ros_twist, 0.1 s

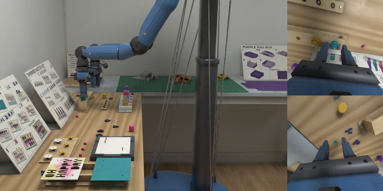R 537 -245 72, 0 1 -100, 40 92 1, 40. L 560 82 92, -1 1 -100, 0 100 1, 40. Base. Camera 250 1959 536, -1 -97 -23, -100 1 1

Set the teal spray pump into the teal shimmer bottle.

right_twist: {linear: {x: 0.074, y: -0.047, z: -0.079}, angular: {x: -0.03, y: 0.00, z: 0.56}}
right_gripper: {position: 0.040}
left_twist: {linear: {x: 0.007, y: -0.007, z: -0.069}, angular: {x: 0.00, y: 0.00, z: 0.00}}
left_gripper: {position: 0.040}
cmd_vel: {linear: {x: 0.000, y: 0.000}, angular: {z: 0.00}}
